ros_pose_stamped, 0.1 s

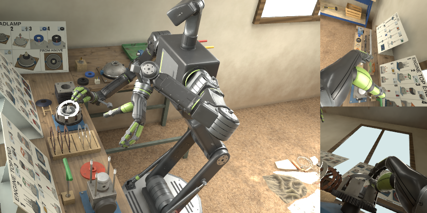R 456 -245 104, 84 54 -7, 6 3 100, 1, tips 16 42 123, 24 57 126, 7 58 125, -10 43 56, -22 42 51. L 474 389 430, 79 -3 -61, 19 -94 29, 96, tips 15 12 123, 21 -106 124, 4 -106 125, -13 -107 122, -28 -104 102. Base. Camera 808 1262 1186, -40 -72 -57, -91 40 14
right_pose: {position: {x: 0.4561, y: -0.2445, z: 0.1039}, orientation: {x: 0.350, y: 0.642, z: 0.600, w: 0.325}}
right_gripper: {position: 0.0008}
right_thumb: {thumb_x: 0.0156, thumb_y: 0.0416, thumb_z: 0.1226}
right_index: {index_x: 0.0240, index_y: 0.0571, index_z: 0.1256}
right_middle: {middle_x: 0.0069, middle_y: 0.0578, middle_z: 0.1255}
right_ring: {ring_x: -0.0099, ring_y: 0.0430, ring_z: 0.0560}
right_little: {little_x: -0.0219, little_y: 0.0419, little_z: 0.0507}
left_pose: {position: {x: 0.4740, y: 0.3890, z: 0.4304}, orientation: {x: 0.884, y: 0.151, z: 0.434, w: 0.091}}
left_gripper: {position: 0.0960}
left_thumb: {thumb_x: 0.0150, thumb_y: 0.0120, thumb_z: 0.1231}
left_index: {index_x: 0.0211, index_y: -0.1057, index_z: 0.1242}
left_middle: {middle_x: 0.0040, middle_y: -0.1062, middle_z: 0.1253}
left_ring: {ring_x: -0.0126, ring_y: -0.1069, ring_z: 0.1215}
left_little: {little_x: -0.0282, little_y: -0.1044, little_z: 0.1022}
base: {forward: 0.0000, left: 0.0000, turn_left: 0.000}

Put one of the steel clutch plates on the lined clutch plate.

right_pose: {position: {x: 0.4523, y: -0.2483, z: 0.1032}, orientation: {x: 0.351, y: 0.642, z: 0.600, w: 0.324}}
right_gripper: {position: 0.0081}
right_thumb: {thumb_x: 0.0156, thumb_y: 0.0336, thumb_z: 0.1247}
right_index: {index_x: 0.0236, index_y: 0.0570, index_z: 0.1255}
right_middle: {middle_x: 0.0069, middle_y: 0.0575, middle_z: 0.1253}
right_ring: {ring_x: -0.0100, ring_y: 0.0432, ring_z: 0.0559}
right_little: {little_x: -0.0215, little_y: 0.0420, little_z: 0.0506}
left_pose: {position: {x: 0.4743, y: 0.3889, z: 0.4304}, orientation: {x: 0.884, y: 0.151, z: 0.434, w: 0.091}}
base: {forward: -0.0001, left: 0.0002, turn_left: 0.000}
